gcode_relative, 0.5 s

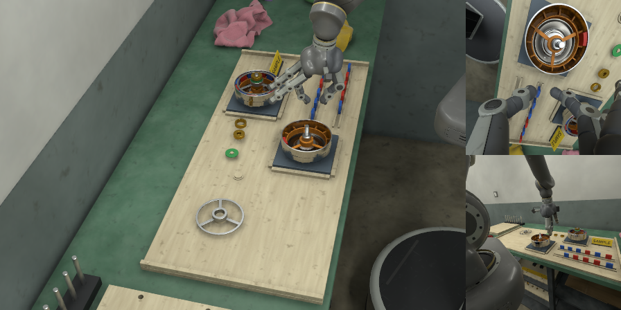R 482 200 149, 10 2 -100, 77 63 9, 25, tips 0 -25 176, 30 124 157, 0 23 178, -30 123 159. Camera -224 1376 1174, 49 -56 -67, -78 -62 -6

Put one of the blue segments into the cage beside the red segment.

G91 G1 X-6.2 Y-121.8 Z-60.3 A1.2 B2.7 C-13.9 S24.8
